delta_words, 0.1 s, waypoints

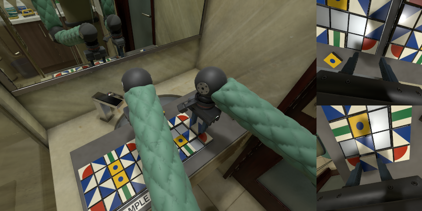R 145 456 344, 0 100 0, -55 0 83, 39. L -67 449 337, 0 100 0, -83 0 -55, 54. Camera 510, -2 70 71, 100 3 0

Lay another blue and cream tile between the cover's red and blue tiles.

R down 13 close 4 L left 1
